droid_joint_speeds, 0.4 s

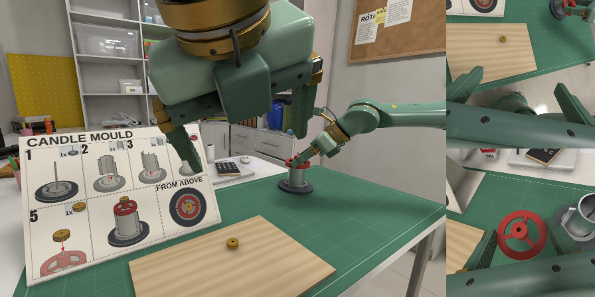R joints 101 73 -88 120 -131 56 20, 592 -280 907, 67 28 -69, 38 -92 0, 73. L joints 99 55 -40 143 134 -104 -84, 385 130 1053, 35 -52 -77, -51 -80 31, 110. Torso joints 190. Camera 213 289 1105, 78 -58 -24, -59 -80 0

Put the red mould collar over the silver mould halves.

[0.22, -0.11, -0.04, -0.44, -0.20, 0.34, 0.22, 0.43, 0.01, 0.00, 0.00, 0.00, 0.01, 0.00, 0.01, 0.00, -0.003]
